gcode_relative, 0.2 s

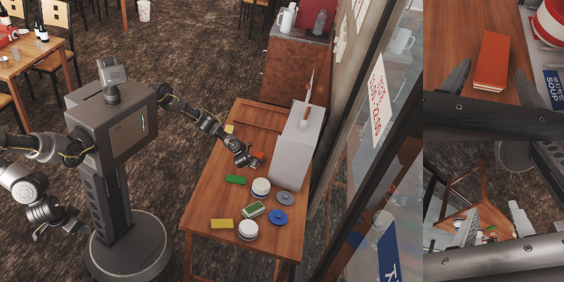R 301 -410 390, 0 44 -90, -100 1 0, 46. L 483 586 68, -3 81 -58, 100 3 0, 67. Base. Camera 1003 -756 1411, -39 64 -66, 82 57 7

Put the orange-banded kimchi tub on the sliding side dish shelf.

T2 G91 G1 X0.0 Y-7.8 Z-0.6 A5.7 B0.0 C0.0 S67.0
